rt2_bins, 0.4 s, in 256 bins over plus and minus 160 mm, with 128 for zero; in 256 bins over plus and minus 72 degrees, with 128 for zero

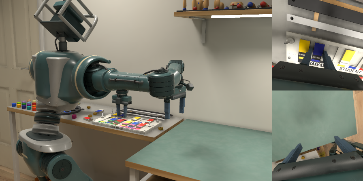R 361 -383 163, 1 0 -100, -99 -14 0, 110. L 462 110 29, 0 1 -100, 29 -96 -1, 35. Base. Camera -618 -1192 514, 66 72 -19, 74 -68 1

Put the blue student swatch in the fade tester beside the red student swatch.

0 128 128 128 128 128 128 0 128 135 152 128 128 128 174 128 128 128
